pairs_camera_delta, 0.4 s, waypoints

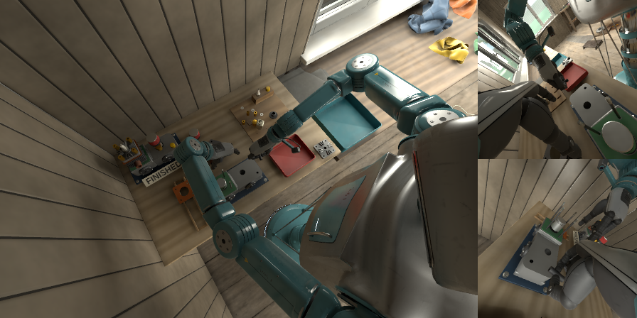R 84 -10 930, 4 36 93, -96 28 -7, 1, tips 18 35 106, 19 56 108, 6 45 63. L -50 3 866, 3 35 94, -84 51 -16, 68, tips 15 10 124, 15 -103 124, 6 -44 74. Base. Camera 993, -3 -35 -94

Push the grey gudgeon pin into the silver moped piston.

R: position x=-32 y=+83 z=-16 rotation rx=-1.0 ry=-4.9 rz=-12.6 grip=-1 thumb thumb_x=+0 thumb_y=+5 thumb_z=-2 index index_x=+0 index_y=-4 index_z=-3 middle middle_x=+0 middle_y=+0 middle_z=+0 | L: grip=+1 thumb thumb_x=+0 thumb_y=+0 thumb_z=+0 index index_x=+0 index_y=+0 index_z=+0 middle middle_x=+0 middle_y=+0 middle_z=+0 | base forward=+0 left=+0 turn_left=+0.0
